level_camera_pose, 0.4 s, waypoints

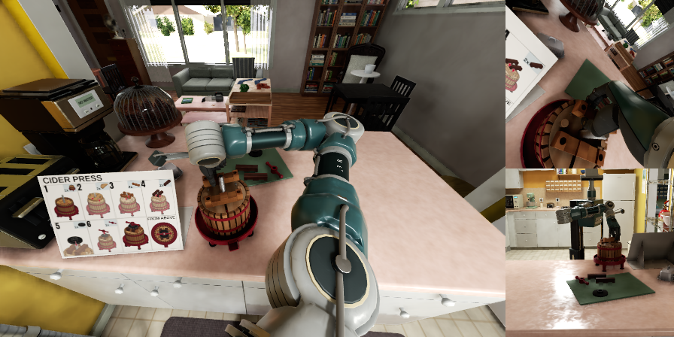R -127 379 377, 4 100 1, -26 0 96, 19, tips 15 29 124, 24 63 125, 7 64 125, -10 42 56, -22 42 51. Base. Head -61 41. Camera 591, 0 66 75, 100 0 0
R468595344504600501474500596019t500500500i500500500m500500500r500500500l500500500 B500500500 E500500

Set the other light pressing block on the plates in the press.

R468597343504600503475498597005t503523492i498487496m499488495r500499500
